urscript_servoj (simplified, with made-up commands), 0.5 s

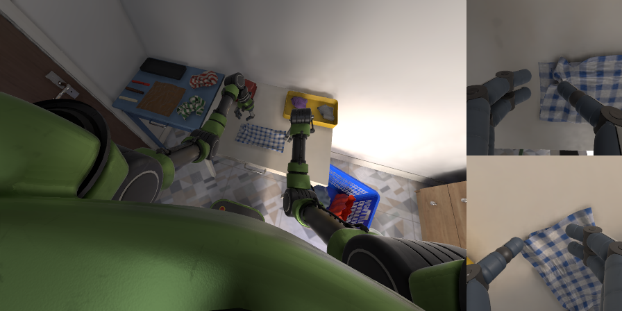R joints -12 16 89 -21 -73 -149, 616 -152 853, -3 -1 -100, -94 34 2, 49, tips 0 -33 146, 12 32 147, -12 35 147. L joints -2 32 65 38 -98 91, 652 136 849, 0 4 -100, -11 -99 -4, 29, tips 0 24 145, 12 -23 146, -12 -22 147. Torso joints 629. Base. Camera 91 18 1610, 37 12 -92, 31 -95 0
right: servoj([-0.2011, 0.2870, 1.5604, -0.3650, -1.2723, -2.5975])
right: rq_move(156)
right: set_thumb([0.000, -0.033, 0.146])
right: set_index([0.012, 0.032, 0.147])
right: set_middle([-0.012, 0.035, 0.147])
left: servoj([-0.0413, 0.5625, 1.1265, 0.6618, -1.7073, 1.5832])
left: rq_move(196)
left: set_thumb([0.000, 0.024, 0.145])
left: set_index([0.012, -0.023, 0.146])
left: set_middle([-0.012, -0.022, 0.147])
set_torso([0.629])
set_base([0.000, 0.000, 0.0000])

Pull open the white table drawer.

right: servoj([-0.2473, 0.2076, 1.6824, -0.5495, -1.4614, -2.2771])
right: rq_move(202)
right: set_thumb([0.000, -0.022, 0.144])
right: set_index([0.012, 0.023, 0.146])
right: set_middle([-0.012, 0.023, 0.146])
left: rq_move(195)
left: set_thumb([0.000, 0.024, 0.146])
left: set_middle([-0.012, -0.023, 0.147])
